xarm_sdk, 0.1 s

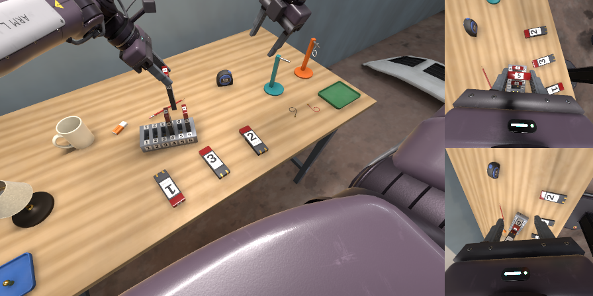R 545 -409 329, 31 22 -92, -92 -19 -35, 66. L 619 -146 271, -14 -48 -87, -96 28 0, 44. Camera 119 -39 629, 49 -28 -83, -50 -87 0
right.set_servo_cartesian([544.9, -409.4, 329.2, -159.2, 8.3, -75.3])
right.set_gripper_position(511)
left.set_servo_cartesian([619.1, -146.4, 270.8, 179.9, -30.0, -106.1])
left.set_gripper_position(343)

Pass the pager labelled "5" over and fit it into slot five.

right.set_servo_cartesian([545.1, -409.3, 329.2, -159.2, 8.3, -75.3])
left.set_servo_cartesian([618.0, -145.7, 238.3, 179.7, -30.1, -106.1])
left.set_gripper_position(267)
